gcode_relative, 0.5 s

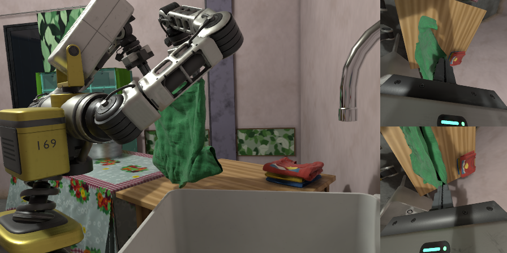R 412 -130 437, 44 -6 -90, 90 -1 44, 1. L 413 113 441, 43 -20 -88, 90 -1 44, 2. Base. Camera -337 -827 400, 71 70 -12, 70 -71 -5

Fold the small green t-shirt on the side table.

T1 G91 G1 X0.0 Y0.0 Z0.0 A0.0 B0.0 C0.0 S0.0
T2 G91 G1 X0.0 Y0.0 Z0.0 A0.0 B0.0 C0.0 S0.0
